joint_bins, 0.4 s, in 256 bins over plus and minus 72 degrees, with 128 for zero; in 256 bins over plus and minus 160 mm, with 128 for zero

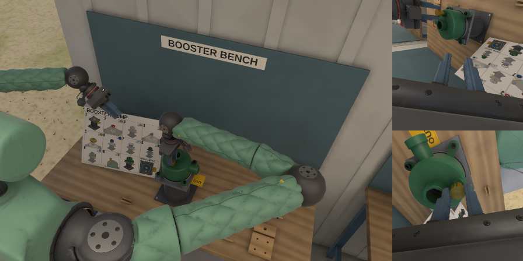R joints 90 53 -97 129 -95 84 -5, 588 -175 1033, 0 0 -100, -99 15 0, 25. L joints 85 58 -84 124 110 -50 -124, 635 92 1154, 1 -73 -69, 6 69 -73, 24. Torso joints 754. Base. Camera -151 -510 1997, 68 22 -70, 34 -94 4

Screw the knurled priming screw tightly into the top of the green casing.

126 128 130 128 127 129 213 0 128 128 128 128 128 128 128 55 129 128 128 128
